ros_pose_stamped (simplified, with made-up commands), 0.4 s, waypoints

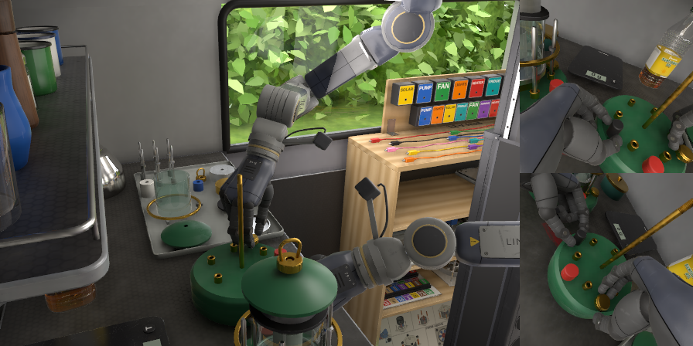R 520 -98 76, 0 -2 -100, 87 49 -1, 27, tips 13 25 124, 24 67 125, 6 67 126, -10 42 56, -22 41 51. L 550 26 63, 22 -81 -55, -97 -25 -1, 9, tips 20 -29 124, 18 -62 123, 6 -44 72, -10 -41 63, -21 -39 57. Base. Camera 859 524 503, -45 -80 -40, -87 50 0
right_pose: {position: {x: 0.5204, y: -0.0978, z: 0.0764}, orientation: {x: 0.505, y: 0.863, z: -0.008, w: 0.005}}
right_gripper: {position: 0.0267}
right_thumb: {thumb_x: 0.0135, thumb_y: 0.0251, thumb_z: 0.1242}
right_index: {index_x: 0.0236, index_y: 0.0666, index_z: 0.1248}
right_middle: {middle_x: 0.0056, middle_y: 0.0670, middle_z: 0.1257}
right_ring: {ring_x: -0.0098, ring_y: 0.0415, ring_z: 0.0563}
right_little: {little_x: -0.0217, little_y: 0.0414, little_z: 0.0510}
left_pose: {position: {x: 0.5495, y: 0.0262, z: 0.0631}, orientation: {x: 0.696, y: -0.540, z: 0.378, w: 0.286}}
left_gripper: {position: 0.0088}
left_thumb: {thumb_x: 0.0195, thumb_y: -0.0288, thumb_z: 0.1238}
left_index: {index_x: 0.0176, index_y: -0.0616, index_z: 0.1231}
left_middle: {middle_x: 0.0063, middle_y: -0.0435, middle_z: 0.0717}
left_ring: {ring_x: -0.0100, ring_y: -0.0405, ring_z: 0.0635}
left_little: {little_x: -0.0211, little_y: -0.0393, little_z: 0.0573}
base: {forward: 0.0000, left: 0.0000, turn_left: 0.000}

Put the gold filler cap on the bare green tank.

right_pose: {position: {x: 0.5234, y: -0.0995, z: 0.0735}, orientation: {x: 0.174, y: 0.985, z: -0.005, w: -0.002}}
right_gripper: {position: 0.0266}
right_thumb: {thumb_x: 0.0135, thumb_y: 0.0252, thumb_z: 0.1242}
right_index: {index_x: 0.0236, index_y: 0.0665, index_z: 0.1247}
right_middle: {middle_x: 0.0056, middle_y: 0.0667, middle_z: 0.1256}
right_ring: {ring_x: -0.0099, ring_y: 0.0411, ring_z: 0.0561}
right_little: {little_x: -0.0214, little_y: 0.0414, little_z: 0.0510}
left_pose: {position: {x: 0.5500, y: 0.0259, z: 0.0508}, orientation: {x: 0.703, y: -0.540, z: 0.367, w: 0.283}}
left_gripper: {position: 0.0137}
left_thumb: {thumb_x: 0.0154, thumb_y: -0.0269, thumb_z: 0.1247}
left_index: {index_x: 0.0155, index_y: -0.0675, index_z: 0.1252}
left_middle: {middle_x: 0.0063, middle_y: -0.0435, middle_z: 0.0728}
left_ring: {ring_x: -0.0101, ring_y: -0.0406, ring_z: 0.0638}
left_little: {little_x: -0.0205, little_y: -0.0392, little_z: 0.0571}
base: {forward: 0.0000, left: -0.0001, turn_left: 0.000}
